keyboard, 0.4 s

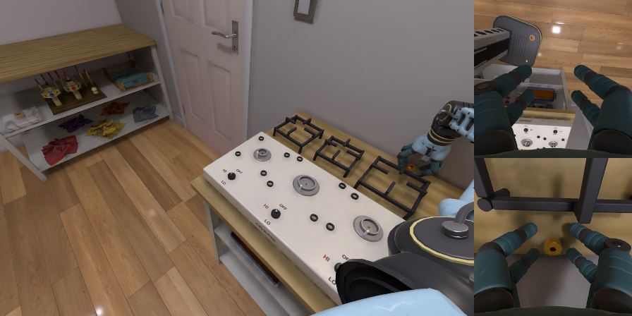R 594 529 470, 8 99 8, -71 0 71, 36, tips 19 -26 131, 19 26 131, -19 25 131, -19 -26 131. L -331 244 24, 0 100 0, -74 0 67, 49, tips 19 33 131, 19 -33 131, -19 -33 131, -19 33 131. Base. Head -29 46. Camera 558, 0 72 70, 100 0 0

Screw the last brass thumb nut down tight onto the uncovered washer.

R> f7 x1
